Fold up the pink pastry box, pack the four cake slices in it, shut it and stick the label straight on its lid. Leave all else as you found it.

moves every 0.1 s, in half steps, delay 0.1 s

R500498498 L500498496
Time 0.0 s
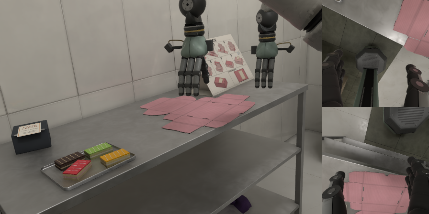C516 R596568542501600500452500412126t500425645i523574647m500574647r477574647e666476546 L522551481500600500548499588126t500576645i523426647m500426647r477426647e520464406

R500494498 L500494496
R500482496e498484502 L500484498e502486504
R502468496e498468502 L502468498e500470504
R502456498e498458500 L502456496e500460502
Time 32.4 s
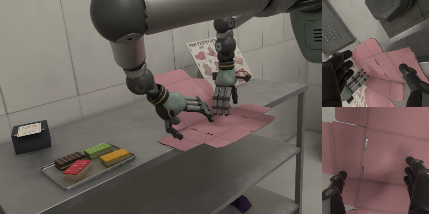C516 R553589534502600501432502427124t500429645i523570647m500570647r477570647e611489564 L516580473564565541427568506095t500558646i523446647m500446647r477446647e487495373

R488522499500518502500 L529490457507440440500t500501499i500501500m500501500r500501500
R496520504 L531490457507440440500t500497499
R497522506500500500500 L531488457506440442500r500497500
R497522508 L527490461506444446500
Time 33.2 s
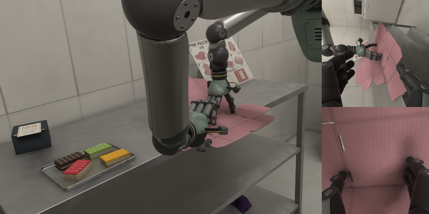C516 R548597535500600500424500436124t500428645i523571647m500570646r477571647e609494562 L525576460549521585489598482090t500555645i523447647m500448647r477447647e499493354

hold
hold
L528524519500496500500
Rr500499500 L557550535500492500500
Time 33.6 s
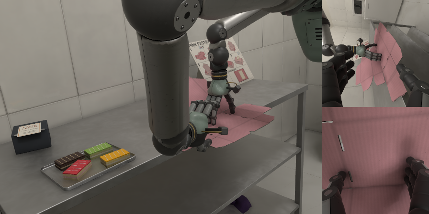C516 R548598535500600500424500436125t500428645i523570646m500570646r477570646e609494562 L525576460548521585489598482090t500555645i523447647m500447647r477447647e498495356

L566558538500490500500
L563556533500490500500
L556546536500490500500
L551536544498488500500
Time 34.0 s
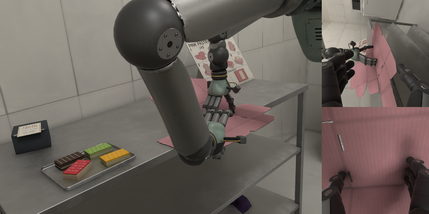C516 R548598535500600500424500435125t500428645i523570646m500570646r477570646e609494562 L539589468543520588491598482090t500555645i523447647m500447647r477447647e493509368

Rt500501500 L538518553498490502500
Ri500499501m500500501r500498501 L530504558500492502500
L525498561500494500500
L526494559500494500500
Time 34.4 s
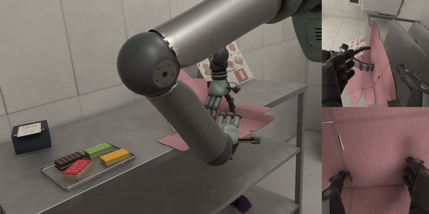C516 R548598535500600500424500435125t500428645i523570646m500570647r477570646e609494562 L546592480536520591492598481090t500555645i523447647m500447647r477447647e492519376

Rt500502501 L519486542500500500500
L509474525500506500500
L500462514500508502500e488474503
L497454510500508500500
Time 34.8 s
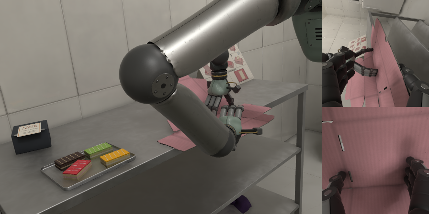C516 R548597535500600500424500436125t500428645i523570647m500570647r477570647e609494562 L549589488537520591492598481090t500556645i523447647m500447647r477447647e490519379

Ri500498500 L492450513500512500500
L488452519500518500500t500497501
Rm500499500 L481454526500524500500t500495501
L476458534500528500500t500493501
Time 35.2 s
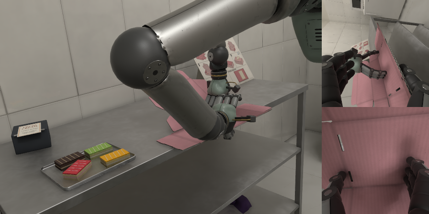C516 R548597535500600500423500436125t500428645i523571646m500570647r477569647e609494562 L547579491547521586490598482095t500560644i523447647m500447647r477447647e488511378

L469470539502524500500t500491501
R506514501m500499500 L467482541502518502500t500490501
Rt500503501r500500501 L469490541502516502500t500489501
Rr500500501 L471498539502514500500t500490501
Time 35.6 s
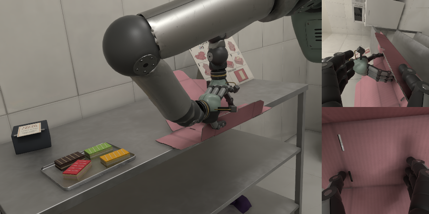C516 R548597535500600500423500437125t500428645i523571646m500571646r477570647e609494562 L541574498560521577488598483092t500557644i523447647m500447647r477447647e485509384

Ri500497501r500499500 L472510537502512502500t500492501
Rm500498500r500499500 L474520531502510502500
Ri500497501 L477522530502508502500e493510547
L477522528502508502500t500500501
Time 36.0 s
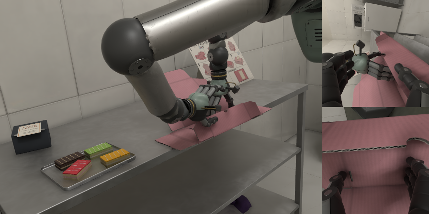C516 R548598536500600501423500437124t500428645i523570646m500570646r477570647e609494562 L536577504567521571487598484084t500549645i523447647m500447647r477447647e483510393

Rt500502501i500497502 L486514521t500502500
Rm500499501 L495506508t500506500
L511492491502494502500t500509499
L523482474502488502500t500511499
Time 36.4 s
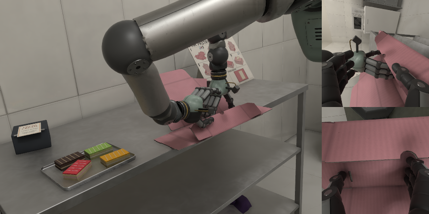C516 R548597536500600500423500437124t500428645i523570647m500570646r477570647e609494562 L534578507569521570486598485080t500546646i523447647m500447647r477447647e483510394

Rr500498500 L535480460500486502500t500511499
L537486458498488504500t500510499
L537496460495490506500t500508499
Ri500497501 L533510459493494505500
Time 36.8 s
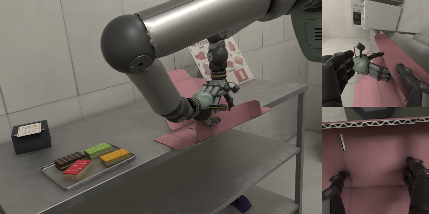C516 R548597536500600500423500437124t500428645i523570647m500570647r477569646e609494562 L541574499561524575485597482091t500556645i523447647m500447647r477447647e485508383

L521520460491498505500t500500499
Rr500500501 L510524465493500507500t500497500
L504516478495500506500
L503506492t500497501
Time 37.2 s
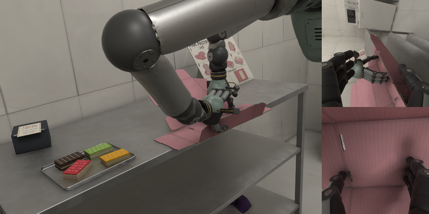C516 R548597536500600500423500437124t500428645i523570647m500570647r477570647e609494562 L545579491558530575481595476092t500557644i523447647m500447647r477447647e487507378

hold
Rm500500501
Rm500500501 L498498498
Rm500501500 L479504488500502500500
